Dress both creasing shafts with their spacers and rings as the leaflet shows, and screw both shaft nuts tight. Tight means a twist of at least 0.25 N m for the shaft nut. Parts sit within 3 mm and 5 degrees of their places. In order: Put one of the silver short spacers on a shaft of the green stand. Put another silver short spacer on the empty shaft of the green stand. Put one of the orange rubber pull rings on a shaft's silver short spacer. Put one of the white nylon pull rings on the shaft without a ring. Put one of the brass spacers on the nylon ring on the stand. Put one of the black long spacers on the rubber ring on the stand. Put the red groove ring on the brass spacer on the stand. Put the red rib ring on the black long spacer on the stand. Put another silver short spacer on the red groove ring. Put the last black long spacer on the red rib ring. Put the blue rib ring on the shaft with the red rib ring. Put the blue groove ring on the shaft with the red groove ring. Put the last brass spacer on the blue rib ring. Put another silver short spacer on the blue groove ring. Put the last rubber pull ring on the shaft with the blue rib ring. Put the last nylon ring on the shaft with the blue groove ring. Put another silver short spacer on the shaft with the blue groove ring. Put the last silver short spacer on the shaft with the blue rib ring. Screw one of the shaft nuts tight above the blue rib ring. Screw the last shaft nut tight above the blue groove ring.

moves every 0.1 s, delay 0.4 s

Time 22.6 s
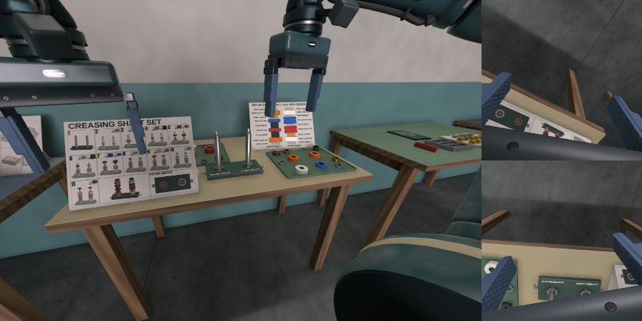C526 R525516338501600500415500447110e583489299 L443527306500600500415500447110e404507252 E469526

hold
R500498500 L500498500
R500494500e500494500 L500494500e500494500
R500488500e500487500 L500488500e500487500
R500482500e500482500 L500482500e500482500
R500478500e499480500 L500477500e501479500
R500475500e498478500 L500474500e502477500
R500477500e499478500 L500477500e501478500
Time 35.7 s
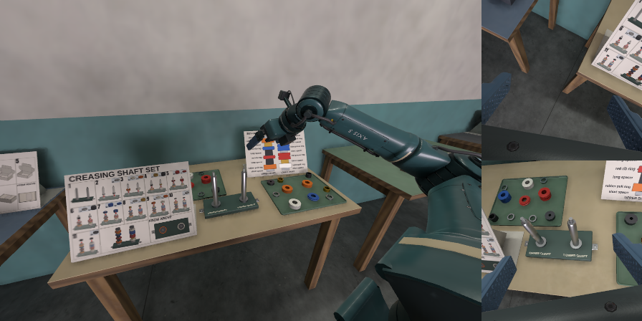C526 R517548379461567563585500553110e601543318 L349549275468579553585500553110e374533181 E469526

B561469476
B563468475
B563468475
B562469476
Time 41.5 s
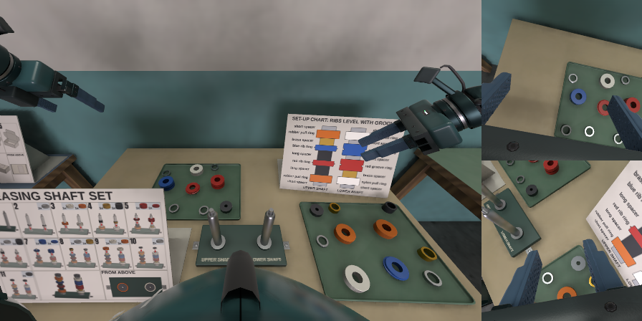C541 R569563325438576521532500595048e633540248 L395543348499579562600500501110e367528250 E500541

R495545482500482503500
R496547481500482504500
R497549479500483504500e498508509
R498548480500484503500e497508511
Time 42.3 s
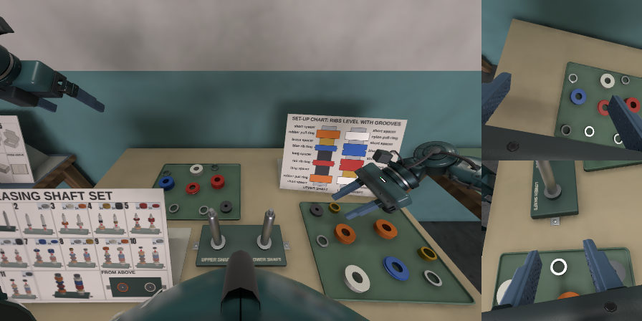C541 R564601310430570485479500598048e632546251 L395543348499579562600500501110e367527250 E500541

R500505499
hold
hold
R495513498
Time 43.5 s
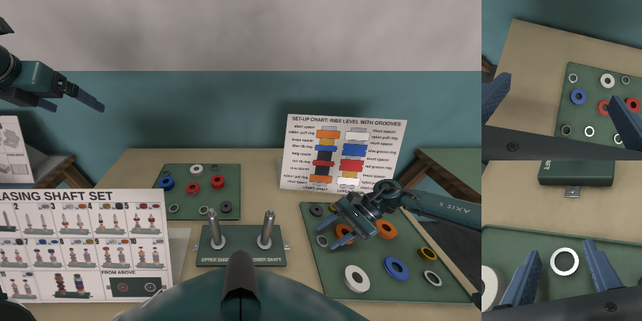C541 R561629304432568474465500594048e628556259 L395543348499579562600500501110e367528250 E500541

hold
R500500500500500500476
hold
hold
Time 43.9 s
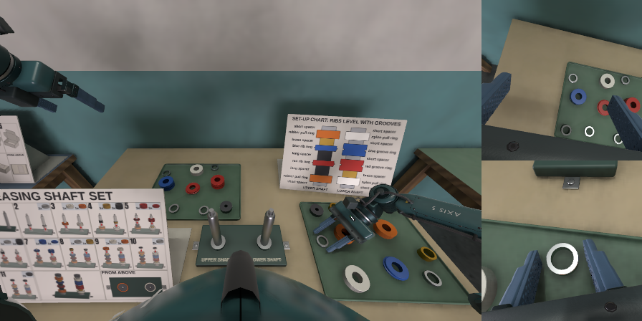C541 R561632304432569474465500594048e628557259 L395543348499579562600500501110e367528250 E500541

hold
R500498500
R500491500
R501482501
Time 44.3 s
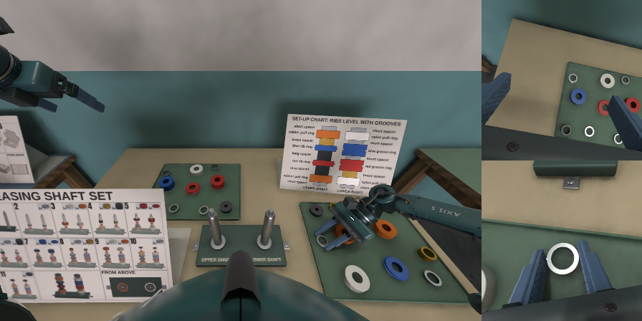C541 R561632304432569474465500594035e628557260 L395543348499579562600500501110e367528250 E500541

R502474501
R503468502
R505469502
R505475502
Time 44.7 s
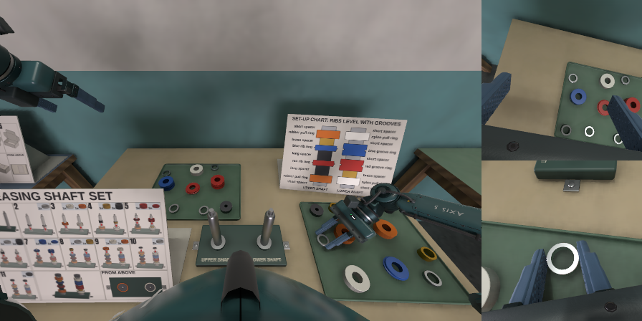C541 R561628304432569474465500594034e629556258 L395543348499579562600500501110e367528250 E500541

R503486501
R501495500
hold
R500500500
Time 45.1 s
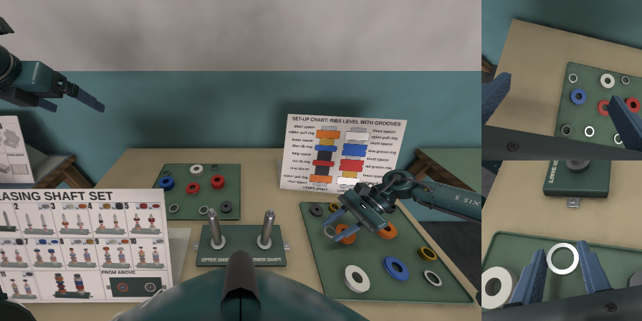C541 R563615305432569475465500594034e630551255 L395543348499579562600500501110e367528250 E500541

R499498500
R492488501
R484477502
R474470502e499493507
R467467501501499499500
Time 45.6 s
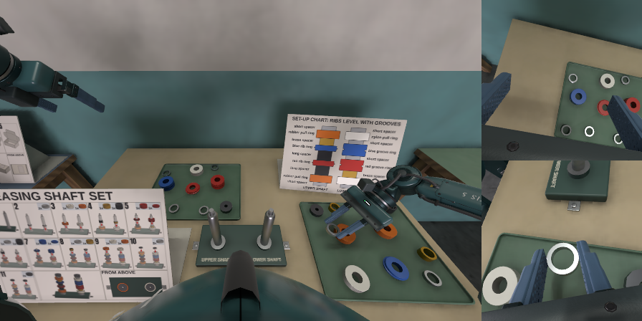C541 R563614305432569474465500594034e631551255 L395543348499579562600500501110e367528250 E500541

R464466501501497498500
R463465500500495499500
R464465500500495500500
R463465498500494500500
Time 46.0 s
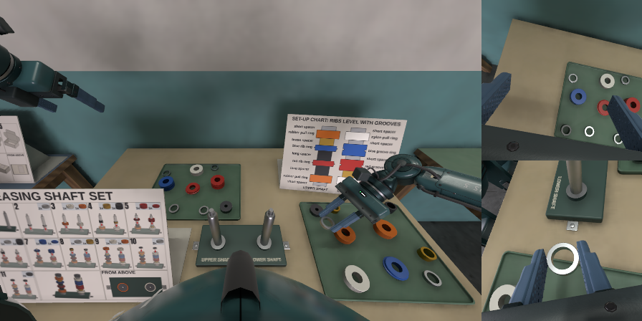C541 R553602305433570475464500593034e630549258 L395543348499579562600500501110e367528250 E500541

R462466497499493501500
R461468496499493502500e483494532
R461474495499495503500
R461482495499496502500
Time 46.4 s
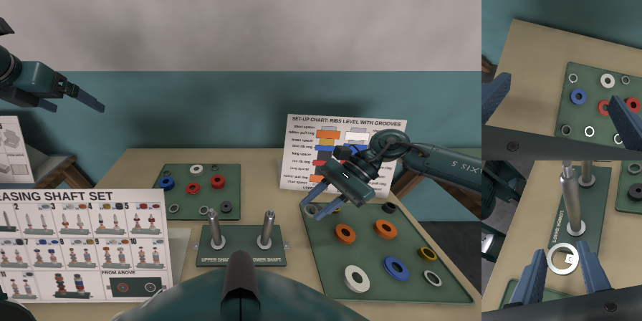C541 R537587305436571470457500590034e625548269 L395543348499579562600500501110e367528250 E500541

R471498496499498502500
R482512498
R492511498
R498504500
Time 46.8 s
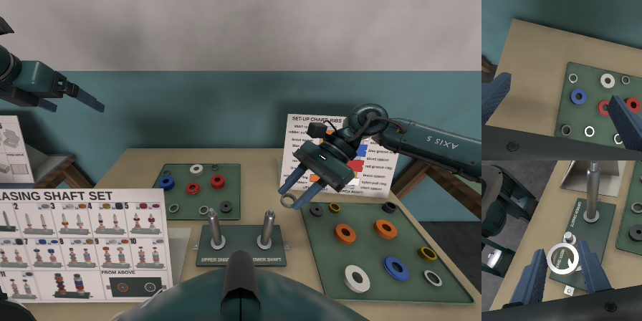C541 R520576303438569463449500586034e617546282 L395543348499579562600500501110e367527250 E500541

hold
hold
R500507498
R500513496
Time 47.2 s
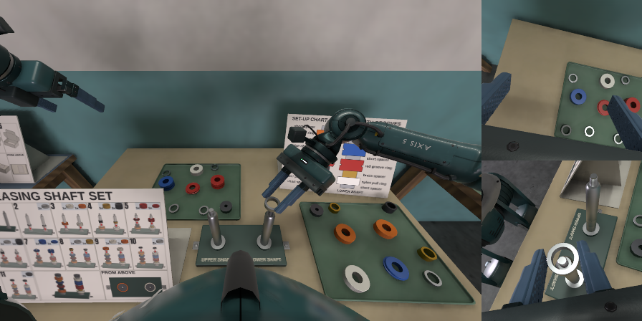C541 R515579302437568463449500586034e615548285 L396543348499579562600500501110e367527250 E500541

R500516496
R500516498
R500518499
R500520500
R500527500501500499500
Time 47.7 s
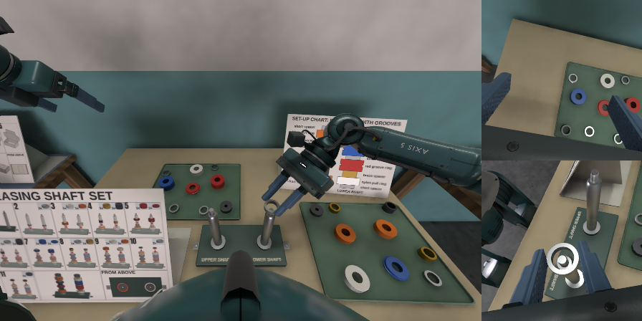C541 R515582301437568463449500586034e615550284 L395543348499579562600500501110e367528250 E500541

R501534500e499508499
R501539500
R501541500
R501541500
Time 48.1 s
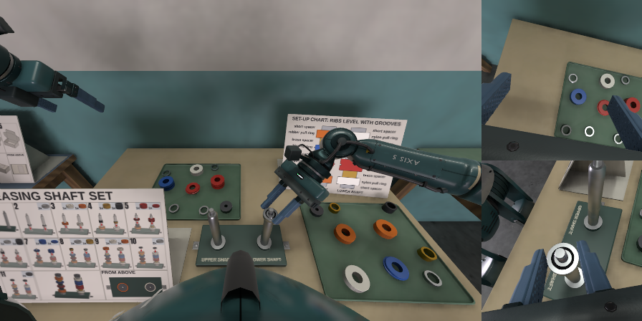C541 R515591301437568463449500586034e615554284 L395543348499579562600500501110e367528250 E500541

R501540500
R501537500
R501532500
R501524500
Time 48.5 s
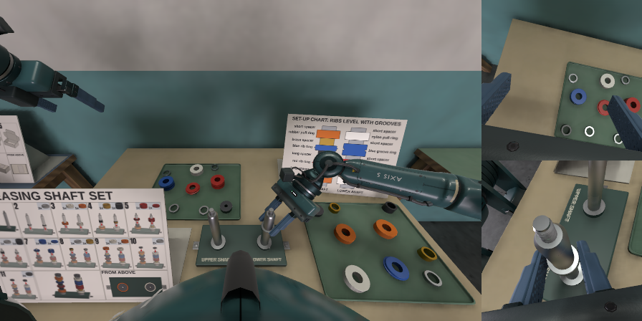C541 R515608301437568463449500586034e613560283 L395543348499579562600500501110e367527250 E500541

R502515500
R502508500
hold
hold
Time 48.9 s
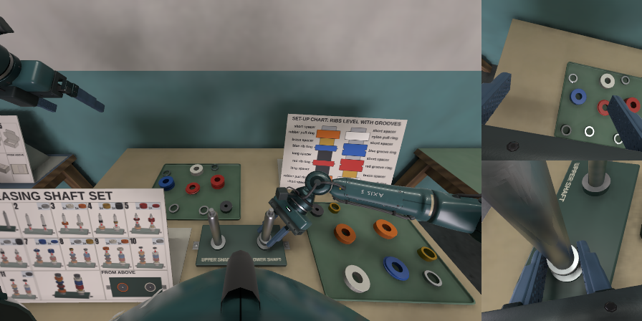C541 R515623301437568463449499586034e611566283 L395543348499579562600500501110e367527250 E500541

hold
R501502500500500499514
R501502500500500499513
hold
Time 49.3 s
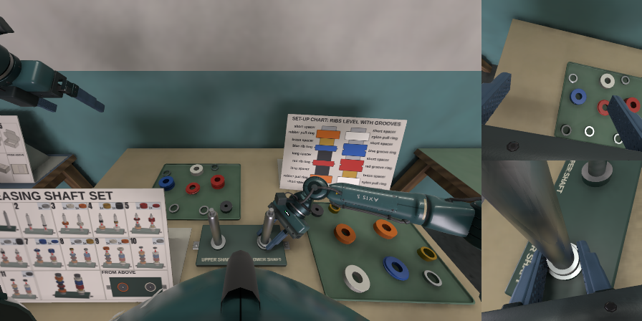C541 R515625301436568463449499586034e611567283 L396543348500579562600500501110e367528250 E500541

hold
R501492501
R503477503
R503461503
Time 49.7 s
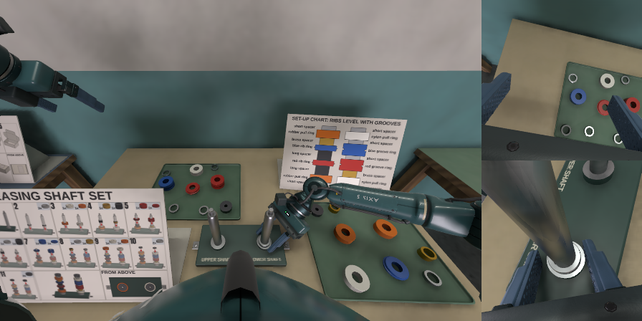C541 R515625301437568463449500586047e611567283 L395543348499579562600500501110e367528250 E500541

R502451502e507477502
R500447501e507476502
R500446500e505478502
R499446499e504479502
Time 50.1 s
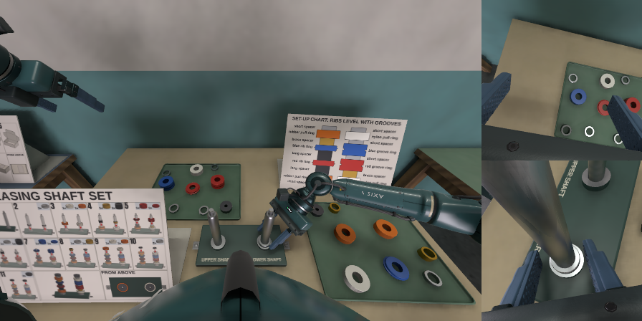C541 R516616301437569463449500586047e613563282 L395543348499579562600500501110e367527250 E500541

R499445500e502479503
R508454500499499501500e504483498
R523470499499498501500e512488487
R537488498500495501500e516494479
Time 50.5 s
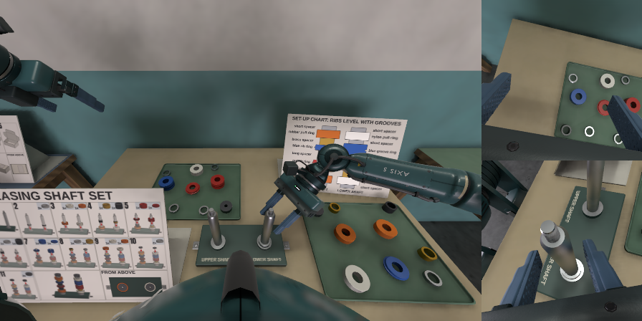C541 R516593301437569464449500586047e615553283 L395543348499579562600500501110e367527250 E500541

R547504495500491501500e516498476
R551516493499487500500
R551521490499485500500
R550522488500484500500
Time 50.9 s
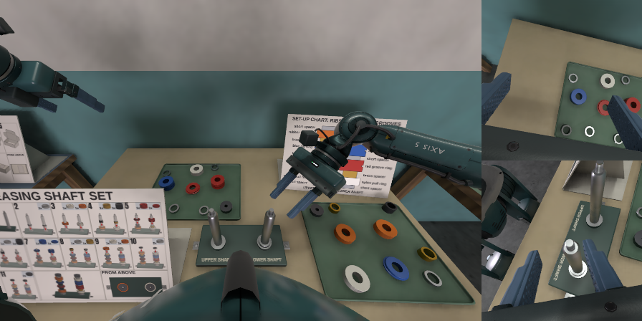C541 R525579301438569461446500584047e620547278 L395543348500579561600500501110e367528250 E500541

R550523485500484500500
R550523484500484499500
R551522485500486499500
R551520486499488499500
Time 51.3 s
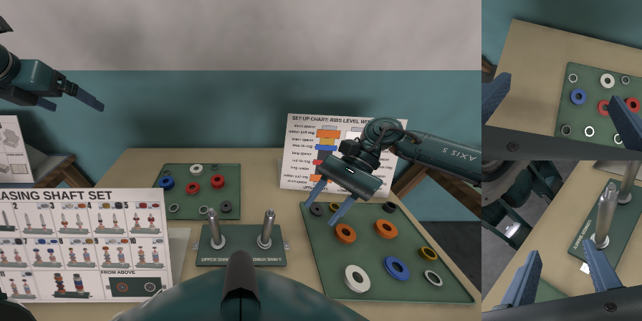C541 R547587297447568449430499572047e626548268 L396543348500579562600500501110e367527250 E500541

R552518486499490500500
R553515487500492500500
R553513489501494499500
R553512490500496499500
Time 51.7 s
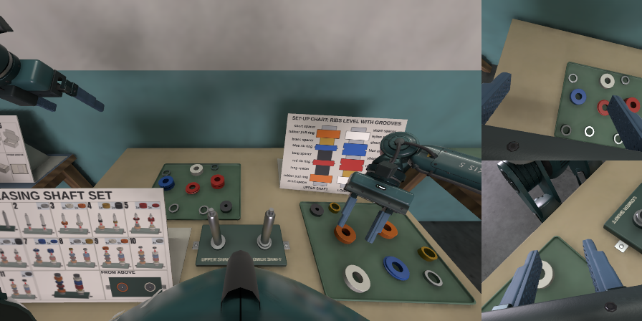C541 R569595291459568439417500556047e629548260 L395543348500579562600500501110e367527250 E500541

R552511491500498499500
R552511492500498499500
R553512492
R551513492
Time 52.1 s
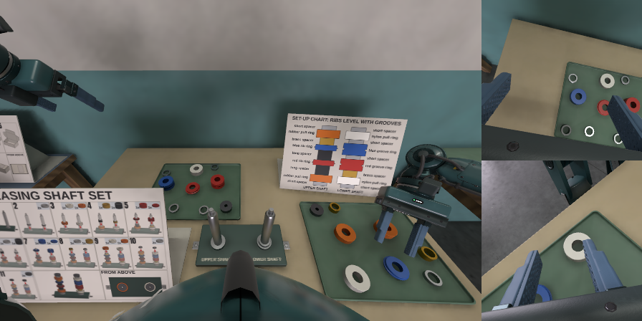C541 R592601287464568436413499549047e632546251 L395543348500579562600500501110e367527250 E500541

R548515493501501499500
R540517494
R529519496500501499500e499502507
R517516498
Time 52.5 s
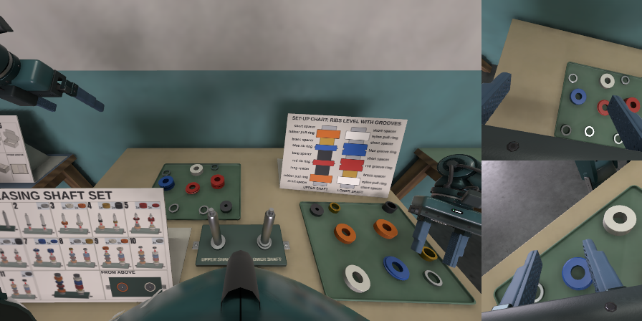C541 R614606283465568435412500547047e633545247 L395543348500579562600500501110e367527250 E500541

R507508500
hold
hold
R499514499
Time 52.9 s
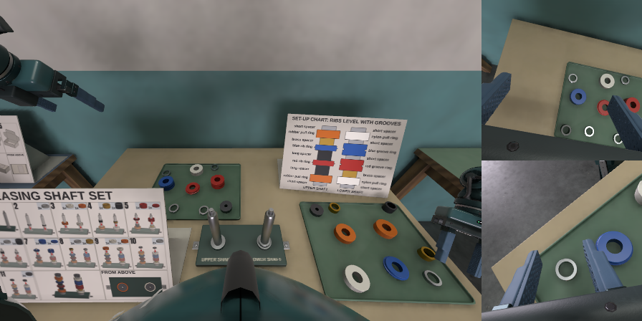C541 R628614282464568436413500549047e632547249 L395543348499579562600500501110e367528250 E500541

R498528498
R497533497
R498530497
R499524498
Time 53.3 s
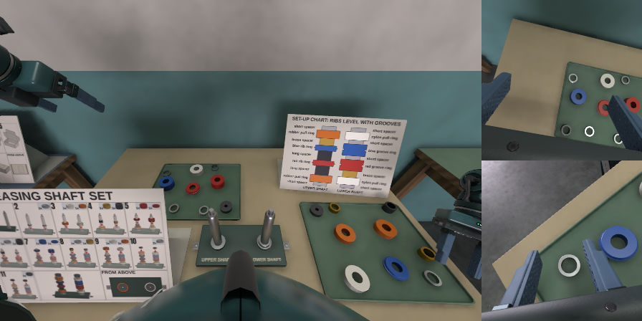C541 R628616281464568436413500549047e632548250 L395543348499579562600500501110e367528250 E500541

R500517499
R500510500
R500505500
hold
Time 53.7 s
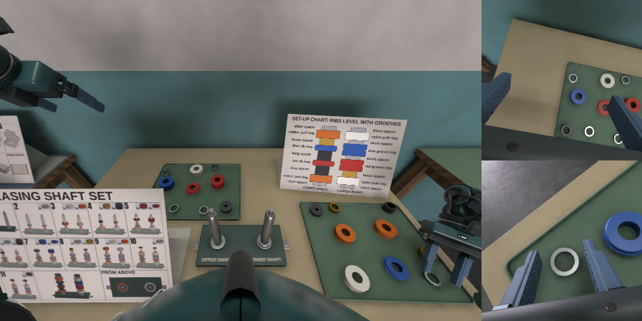C541 R627629280464568436413500549047e631552253 L395543348499579562600500501110e367528250 E500541

hold
R500500500500500499476
hold
hold
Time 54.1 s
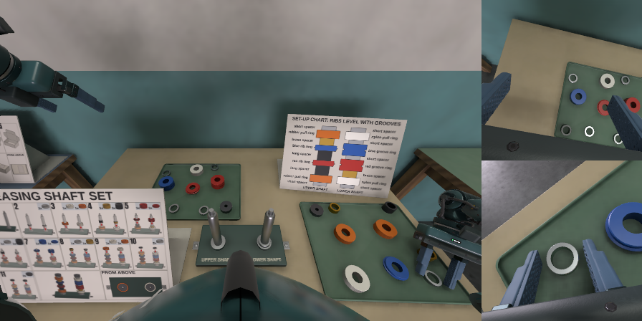C541 R627632280464568436413500549047e630553254 L395543348499579562600500501110e367528250 E500541

hold
R500498500
R500491500
R500482501
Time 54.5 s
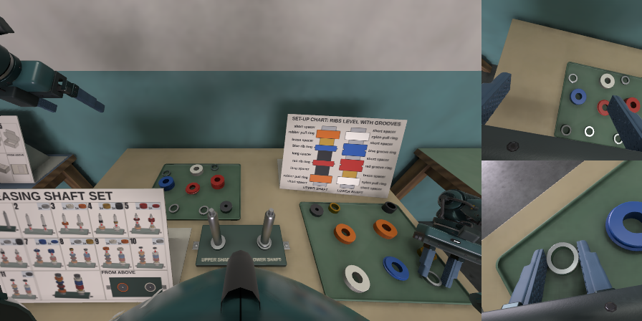C541 R627632280465568436413501549034e630553254 L395543348499579562600500501110e367528250 E500541

R501474502
R502469503500500501500
R502470505
R502475505
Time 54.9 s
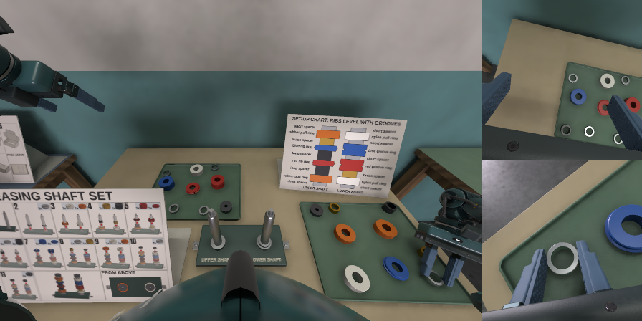C541 R627628280465569436413501549034e631551253 L395543348499579562600500501110e367528250 E500541

R502485503
hold
hold
hold
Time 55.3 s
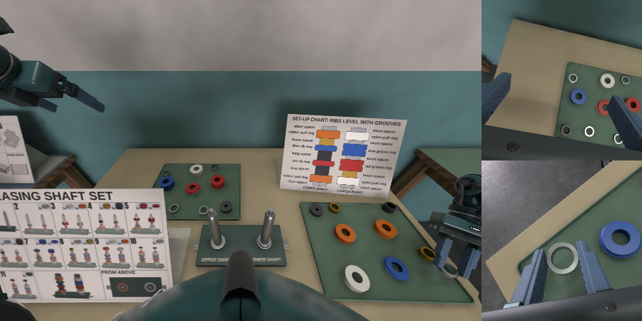C541 R628616282464569437413500549034e632548250 L395543348499579562600500501110e367528250 E500541

R486492501
R471484502
R459481503500501500500
R451482504
R447482505500502500500
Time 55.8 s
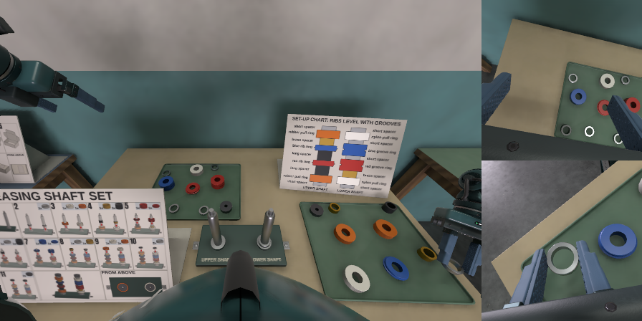C541 R628614282464568436413500549034e632547249 L395543348499579562600500501110e367528250 E500541

R447482505500503501500
R446482504500504501500
R446483504500506501500
R446482504500507501500
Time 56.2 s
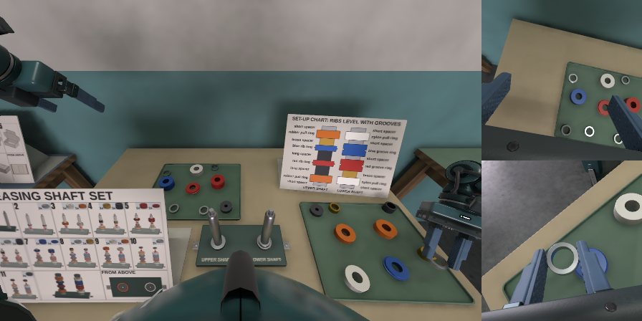C541 R609606283465569437413501549034e633545247 L395543348499579562600500501110e367528250 E500541

R446482505500507501500e499499511
R445481505500507500500
R445481504500508500500
R446482504500508501500
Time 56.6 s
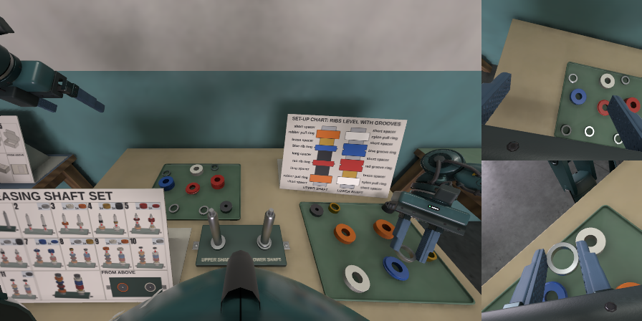C541 R586599285461569439416500555034e632545249 L395543348499579562600500501110e367528250 E500541

R446481504500508501500
R445481505500507501500
R445481505500507501500e487502532
R446482506500507501500e483501535
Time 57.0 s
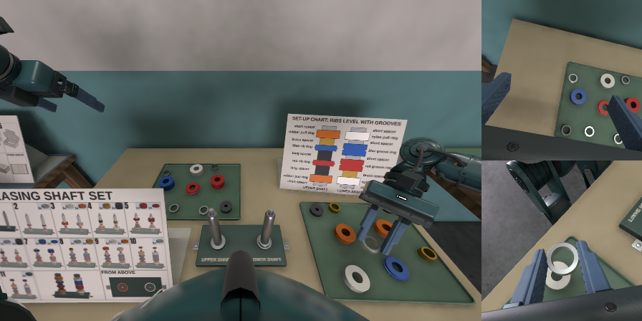C541 R563591286455569444422501563034e631546256 L396543348499579561600500501110e367527250 E500541

R446483506500506501500e482501536
R446485507500506501500e475499540
R446485509500505501500
R445486511500504501500
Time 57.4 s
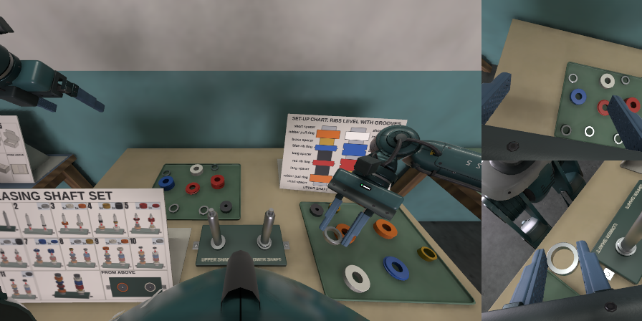C541 R540583287450569449429501571034e625547270 L396543348499579562600500501110e367527250 E500541

R445489512500503501500
R445493514
R445496516
R448501518500500501500e452496531
